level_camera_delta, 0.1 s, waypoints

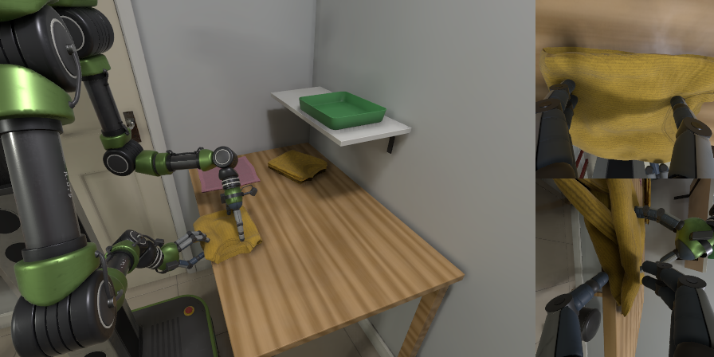R -231 658 657, 75 26 61, 21 -97 16, 46, tips 0 -32 145, 12 32 146, -12 31 146. L -131 654 765, 0 100 0, 33 0 -94, 126, tips 0 75 145, 12 -74 146, -12 -74 147. Base. Camera 1457, -2 52 85, 100 3 0

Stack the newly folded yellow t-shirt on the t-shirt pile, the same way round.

R497502496t500500501i500500500m500500500 L511501504500500500500t500499500i500500499m500500500
